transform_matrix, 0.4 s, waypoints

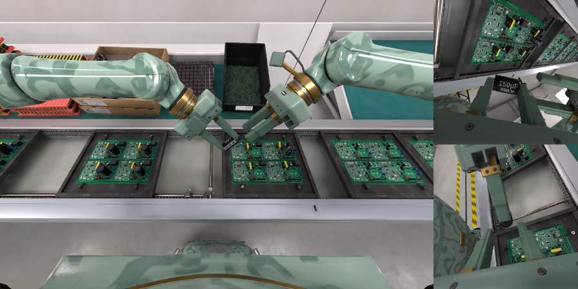R 432 -80 215, -23 71 -67, 94 -1 -34, 38. L 423 -25 189, -24 -71 -66, 25 -70 67, 37. Base. Head 0 57. Camera 212 0 496, 54 0 -84, 0 -100 0
right matrix: 0.246 0.941 -0.234 0.432 0.705 -0.008 0.709 -0.080 0.665 -0.339 -0.665 0.215; gripper: 0.038
left matrix: 0.940 0.245 -0.235 0.423 0.005 -0.702 -0.712 -0.025 -0.340 0.668 -0.662 0.189; gripper: 0.037
base: 0.000 0.000 0.000
head: 0.002 0.999

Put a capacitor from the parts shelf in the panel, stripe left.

right matrix: 0.252 0.940 -0.229 0.425 0.708 -0.018 0.706 -0.048 0.659 -0.340 -0.671 0.190
left matrix: 0.940 0.246 -0.235 0.423 0.005 -0.702 -0.712 -0.025 -0.340 0.668 -0.661 0.189; gripper: 0.029
